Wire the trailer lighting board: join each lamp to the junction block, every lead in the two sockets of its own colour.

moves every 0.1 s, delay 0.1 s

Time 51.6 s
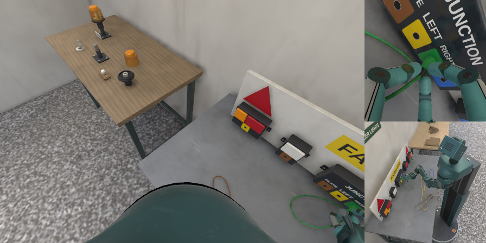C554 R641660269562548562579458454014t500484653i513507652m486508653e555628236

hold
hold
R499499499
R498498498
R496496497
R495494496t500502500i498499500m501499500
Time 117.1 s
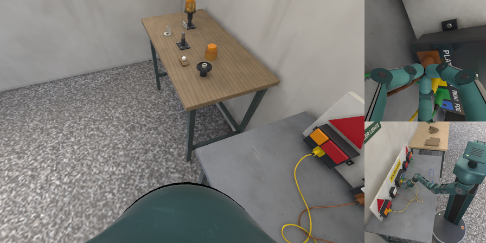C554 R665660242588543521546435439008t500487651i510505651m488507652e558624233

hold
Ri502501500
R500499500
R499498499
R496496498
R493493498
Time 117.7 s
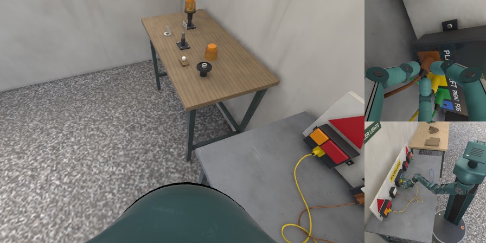C554 R665660242588543521546435439018t500483652i515509652m485509652e558624233

R491490497t500504498i496497498m504498498
R490489497t500501500i499499500m501499500
R494493497t500502499i497498499m503498499
R498497499t500502500i498499499
Rt500500501i501500501m499500501
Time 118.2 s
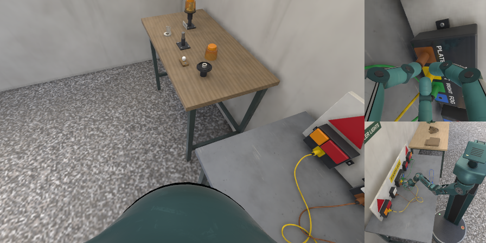C554 R661655240588543520546435439014t500484652i513507652m487508652e555627233

Rt500499501
R499500500
R494496499
R487493498
R476494498
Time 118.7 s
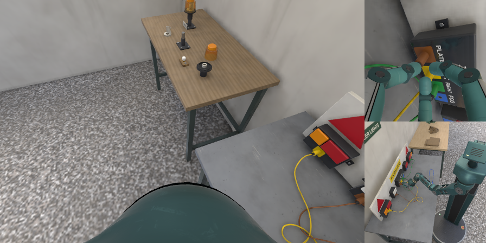C554 R660655240588543521546435439014t500484652i513508653m487508652e554628233

R467497499
R464502502
R468506504
R477506503
R486504502
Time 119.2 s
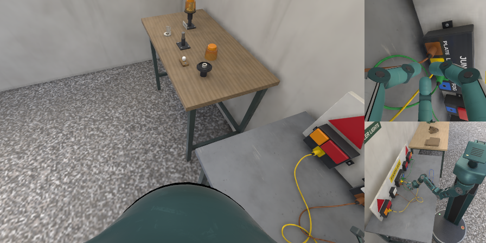C554 R645654241588543520546435439014t500484653i513508653m486508652e541637234

R493502501
hold
hold
hold
R500498500
R500494500e500495500
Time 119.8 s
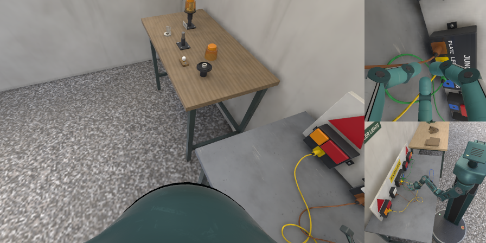C554 R641655241588543520546435439014t500484653i513508653m486508652e538639235

R500489500e500489500
R501483500e500482500
R500479500e500479500
R500474500e501477500
R500473500e501477500
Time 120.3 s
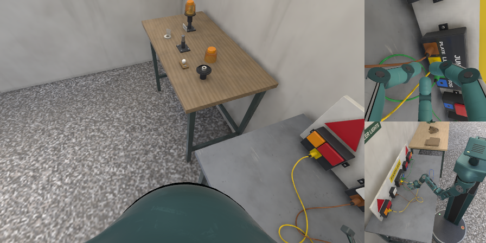C554 R641655241588543520546435439014t500484653i513508653m486508652e538639235

R500474500e501477500
R500477500e500478500
R500479500e500479500
R500480500e500479500
R500479500e500479500
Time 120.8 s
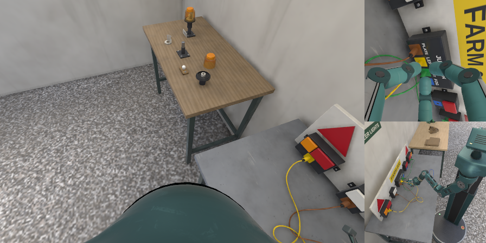C554 R641653241588543520546435439014t500484653i513508653m486508652e538639235

R500480500e500479500
R500479500e500479500
R500478500e500479500
R500479500e499479500
R500479501e500479500
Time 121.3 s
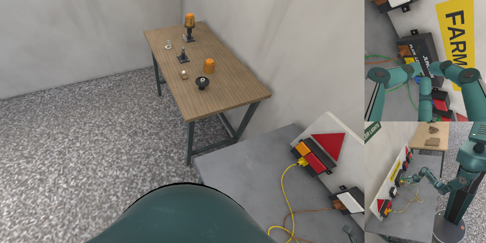C554 R641653241588543520546435439014t500484653i513508653m486508652e538639235

R499479501e500479500
R499478500e500479500
R500480500e500479500
R500480500e500479500
R500480500e500479500
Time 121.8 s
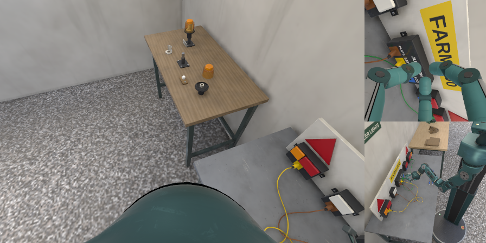C554 R641653241588543520546435439014t500484653i513508653m486508652e538639235

R500482500e499479500
R500487500e498481500
R500492500e499488500
hold
hold
